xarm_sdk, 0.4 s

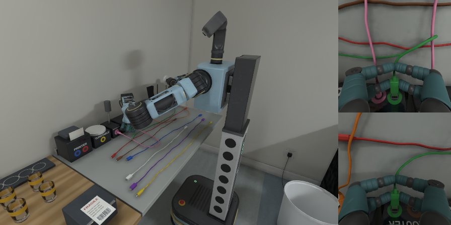R 447 -221 21, -3 0 -100, -1 100 0, 0, tips 19 -5 109, 19 7 109, -19 14 108, -19 -13 108. L 451 258 19, -1 -6 -100, 3 100 -6, 0, tips 19 6 109, 19 -7 109, -19 -14 108, -19 13 108. Base. Camera -230 947 566, 47 -79 -40, -85 -52 2
right.set_servo_cartesian([446.5, -221.3, 20.6, -179.9, -1.6, -179.2])
right.set_gripper_position(0)
right.move_thumb(18.6, -5.1, 109.0)
right.move_index(18.6, 7.4, 109.1)
right.move_middle(-18.6, 13.8, 107.7)
right.move_ring(-18.6, -13.1, 107.9)
left.set_servo_cartesian([451.0, 258.3, 19.3, -176.7, -0.2, 178.4])
left.set_gripper_position(0)
left.move_thumb(18.6, 5.7, 108.7)
left.move_index(18.6, -6.7, 109.0)
left.move_middle(-18.6, -13.7, 107.9)
left.move_ring(-18.6, 13.1, 107.8)
base.move(0.0, 0.0, 0.0)

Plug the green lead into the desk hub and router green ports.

right.set_servo_cartesian([454.2, -221.4, 21.0, -179.9, -1.6, -179.2])
right.move_thumb(18.6, 1.5, 104.1)
right.move_index(18.6, -3.0, 101.7)
right.move_middle(-18.6, 6.0, 103.1)
right.move_ring(-18.6, -5.2, 103.1)
left.set_servo_cartesian([458.8, 257.9, 19.7, -176.7, 0.0, 178.4])
left.move_thumb(18.6, 0.0, 104.2)
left.move_index(18.6, 3.0, 102.1)
left.move_middle(-18.6, -5.7, 103.1)
left.move_ring(-18.6, 5.3, 103.1)
